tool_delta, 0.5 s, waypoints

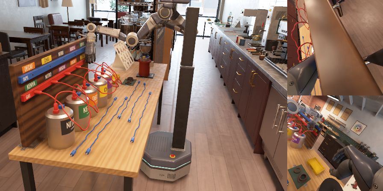R 19 337 2288, -41 88 -24, -84 -47 -28, 27, tips 15 26 124, 21 67 125, 4 68 126, -13 68 122, -27 70 110. L -388 455 1779, -5 92 40, -1 -40 92, 9, tips 14 -38 122, 22 -61 126, 4 -63 125, -13 -61 121, -28 -57 110. Base. Camera 734, 2 37 93, 100 -4 0

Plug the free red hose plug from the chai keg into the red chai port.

R501499499500500500499t500500500i500501501m501501500r500500500l499500500 L523506501501501487491t506468485i498521492m500513495r501502499l500500500 B500500501
